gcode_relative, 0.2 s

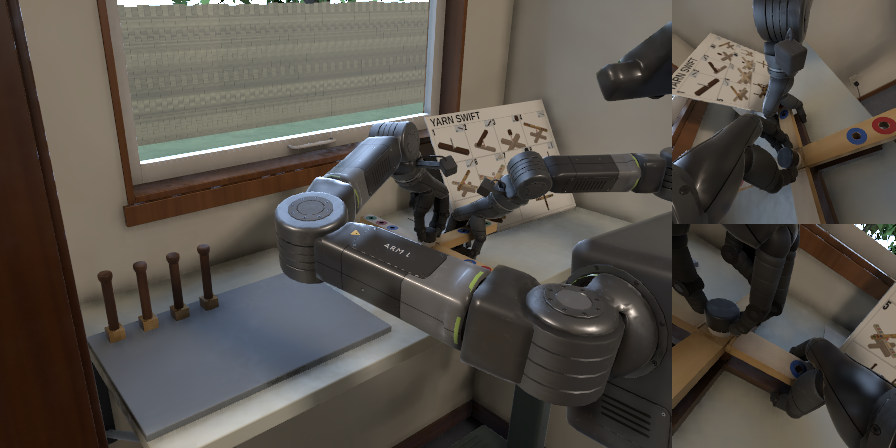R 539 -117 900, -1 18 -98, 99 10 1, 30, tips 15 23 124, 22 68 125, 5 69 126, -13 68 122, -27 65 109. L 528 -13 977, 1 1 -100, -26 97 0, 24, tips 16 -25 124, 24 -64 126, 6 -64 125, -10 -42 56, -22 -41 51. Base. Camera -246 672 1406, 79 -48 -37, -52 -85 -1

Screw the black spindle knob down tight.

T1 G91 G1 X0.1 Y0.4 Z0.0 A0.0 B0.0 C0.0 S15.2
T2 G91 G1 X0.0 Y0.7 Z0.0 A0.2 B0.1 C-22.5 S9.1
T2 M100 (thumb) -0.3 2.4 0.9
T2 M100 (index) -0.3 -1.9 0.3
T2 M100 (middle) 0.1 -1.6 0.7
T2 M100 (ring) -0.9 -1.0 -1.1
